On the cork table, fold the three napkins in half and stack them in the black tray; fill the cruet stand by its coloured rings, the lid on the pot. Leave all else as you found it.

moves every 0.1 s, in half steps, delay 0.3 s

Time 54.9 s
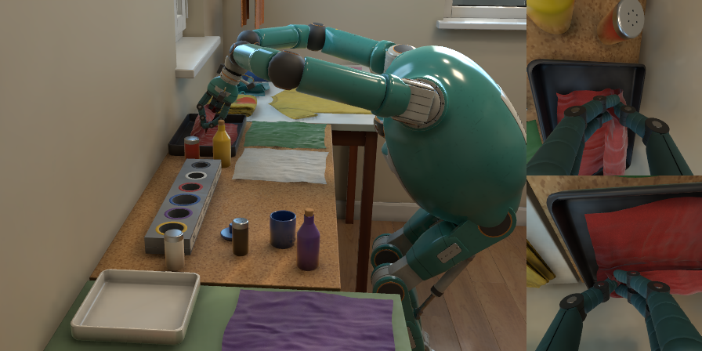C521 R462643765456590504491500400000t500496645i512506646m488508647e545597811 L457643714455589505411455508000t500505646i512499646m488494647e512587643

R519512502500502478500 L517512501499500479500
R519514502498500477500 L517516501498500477500
R519516502497500479500 L515516501498500477500
R519518502499500479500 L514516502499500479500
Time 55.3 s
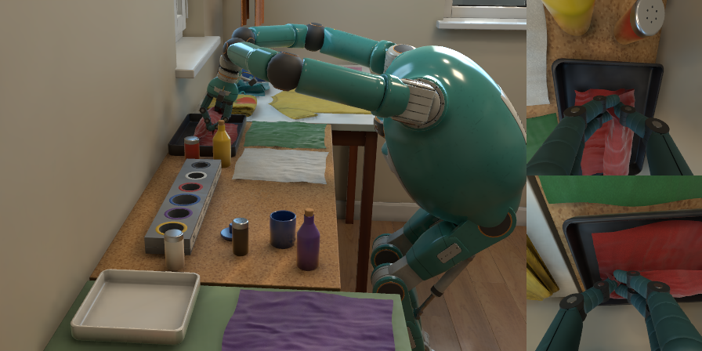C521 R466645766471596503491500400000t500496645i512506646m488508647e543596809 L461646715470595503405470509000t500505646i512499646m488494647e512589645

R517518501500500480500e493500488 L513516502499500479500
R515518501499500484500 L513520502499500479500
R513518500498500486500 L511522501499500479500
R511520501500500487500 L509520500497500483500
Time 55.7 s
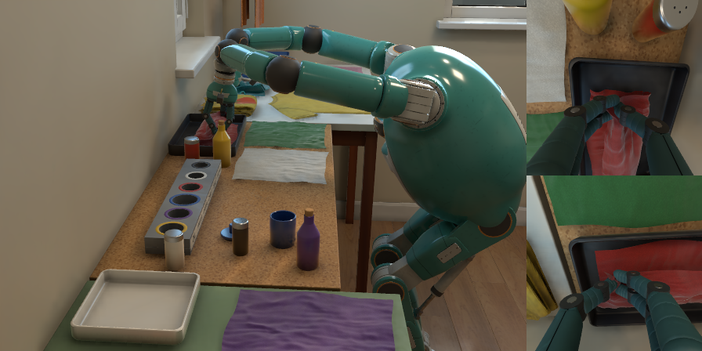C521 R471649766486599501491500400000t500496645i512506646m488508647e541598806 L465649715486599502401486509000t500505646i512499646m488494647e511591649

R508520502501500489500 L508516502498500486500
R508516502500500491500 L506514501499500488500
R506510501499500493500 L503512499500500491500
hold
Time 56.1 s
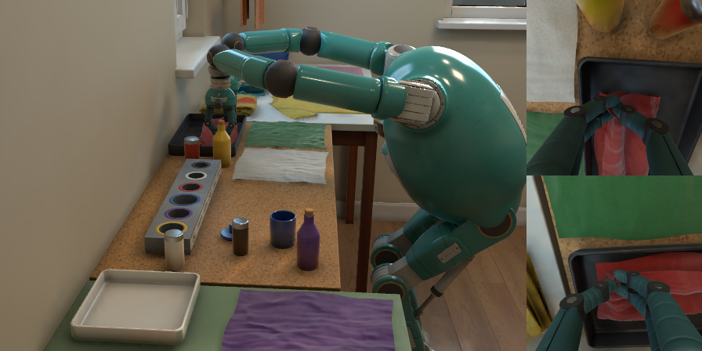C521 R474653766497600500491500400000t500496645i512506646m488508647e540599804 L468653715500600500400500509000t500505646i512499646m488494647e510595653

R500502500
hold
hold
Rt500512494 L500500500
